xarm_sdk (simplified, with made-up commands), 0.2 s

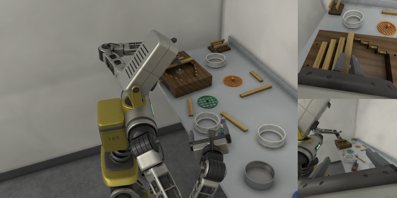R 282 -272 344, 20 97 -12, 95 -16 26, 110. L 354 584 121, 60 32 -74, 26 -95 -20, 21. Base. Camera 11 -1115 1174, 7 79 -61, 99 -15 -8
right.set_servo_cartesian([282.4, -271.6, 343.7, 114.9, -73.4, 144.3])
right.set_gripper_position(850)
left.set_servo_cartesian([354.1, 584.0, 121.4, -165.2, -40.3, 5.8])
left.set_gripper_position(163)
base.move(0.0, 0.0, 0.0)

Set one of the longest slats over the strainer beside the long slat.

right.set_servo_cartesian([282.1, -271.7, 343.8, 114.8, -73.4, 144.5])
left.set_servo_cartesian([355.4, 584.6, 108.4, -164.3, -40.0, 5.2])
left.set_gripper_position(1)
